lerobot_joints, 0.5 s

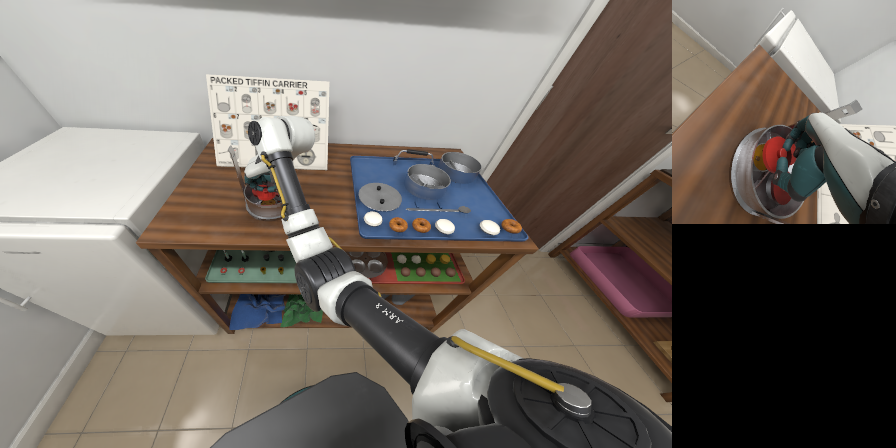R joints 61 -9 76 17 -97 -50, 679 -93 78, 18 -11 -98, 52 85 0, 3, tips 18 33 106, 18 59 108, 6 44 68, -10 41 61, -21 40 55. Torso joints 233. Base. Head -25 40. Camera 137 -38 507, 60 -32 -74, -42 -91 6
{"j1.pos": 61.2, "j2.pos": -9.1, "j3.pos": 75.5, "j4.pos": 16.9, "j5.pos": -96.6, "j6.pos": -50.1, "grip.pos": 4, "thumb_x.pos": 17.5, "thumb_y.pos": 32.7, "thumb_z.pos": 106.4, "index_x.pos": 18.3, "index_y.pos": 58.6, "index_z.pos": 107.5, "middle_x.pos": 6.4, "middle_y.pos": 43.7, "middle_z.pos": 68.2, "ring_x.pos": -9.9, "ring_y.pos": 41.0, "ring_z.pos": 60.9, "little_x.pos": -21.1, "little_y.pos": 40.2, "little_z.pos": 55.4, "t1.pos": 232.8, "forward.pos": 0.0, "left.pos": 0.0, "turn_left.pos": 0.0, "pan.pos": -25.1, "tilt.pos": 40.0}

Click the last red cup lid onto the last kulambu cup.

{"j1.pos": 61.3, "j2.pos": -9.2, "j3.pos": 73.2, "j4.pos": 16.2, "j5.pos": -95.5, "j6.pos": -50.6, "grip.pos": 1, "thumb_x.pos": 17.5, "thumb_y.pos": 33.6, "thumb_z.pos": 105.7, "index_x.pos": 18.3, "index_y.pos": 55.8, "index_z.pos": 106.4, "middle_x.pos": 6.4, "middle_y.pos": 43.7, "middle_z.pos": 68.4, "ring_x.pos": -10.0, "ring_y.pos": 40.8, "ring_z.pos": 61.5, "little_x.pos": -20.7, "little_y.pos": 40.2, "little_z.pos": 55.4, "t1.pos": 232.8, "forward.pos": 0.0, "left.pos": 0.0, "turn_left.pos": 0.0, "pan.pos": -25.2, "tilt.pos": 40.0}
